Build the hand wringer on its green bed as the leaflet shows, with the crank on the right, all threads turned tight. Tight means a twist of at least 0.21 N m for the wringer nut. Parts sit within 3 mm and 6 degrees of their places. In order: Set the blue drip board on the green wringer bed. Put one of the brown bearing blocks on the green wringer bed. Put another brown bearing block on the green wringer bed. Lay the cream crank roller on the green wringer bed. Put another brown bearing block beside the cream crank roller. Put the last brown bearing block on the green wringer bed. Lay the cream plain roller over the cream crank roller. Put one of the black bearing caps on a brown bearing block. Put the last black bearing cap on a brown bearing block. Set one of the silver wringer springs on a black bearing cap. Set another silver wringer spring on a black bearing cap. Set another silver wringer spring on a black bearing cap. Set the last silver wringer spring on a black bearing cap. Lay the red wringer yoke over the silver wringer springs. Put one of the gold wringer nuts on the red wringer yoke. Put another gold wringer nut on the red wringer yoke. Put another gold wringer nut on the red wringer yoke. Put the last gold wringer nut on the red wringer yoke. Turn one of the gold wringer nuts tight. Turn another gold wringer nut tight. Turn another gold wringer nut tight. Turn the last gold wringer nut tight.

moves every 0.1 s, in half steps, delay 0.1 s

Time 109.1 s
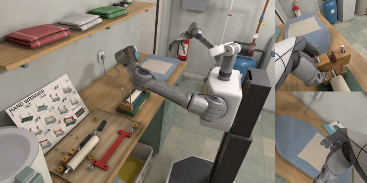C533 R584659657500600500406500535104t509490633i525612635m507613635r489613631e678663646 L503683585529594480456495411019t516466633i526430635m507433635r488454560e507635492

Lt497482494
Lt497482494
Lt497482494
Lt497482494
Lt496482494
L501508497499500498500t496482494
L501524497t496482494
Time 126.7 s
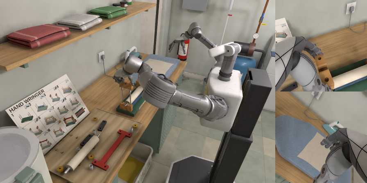C533 R584659657500600500406500535104t509490633i525612635m507613635r489613631e678663646 L483658524524591534590492458080t511498634i526401636m507401635r489453560e520601410

L501500497t501476500
L501504497504498500500t501476499
L501508497t501476499e499502498
L503510496t501476499
L503510496t501476499
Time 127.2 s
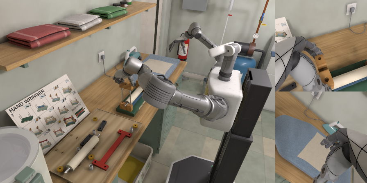C533 R584659657500600500406500535104t509490633i525612635m507613635r489613631e678663646 L483660525524590536591493458080t511498634i526401636m507401635r489453560e520602410

L501510497t501476500
L501508497t501476500
L501508497t501476500i499512500
L501510497t501476499
L501510497t501476499
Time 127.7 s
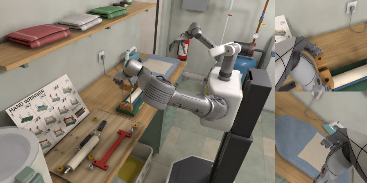C533 R585659657500600500406500535104t509490633i525612635m507613635r489613631e678663646 L483663525524590536591493458080t511498634i526401636m507401635r489453560e519602410

L503510496t501476500
L503510496t501476500
L501510497t501476500
L501508497t501476500i499511501
L501506497t501476500
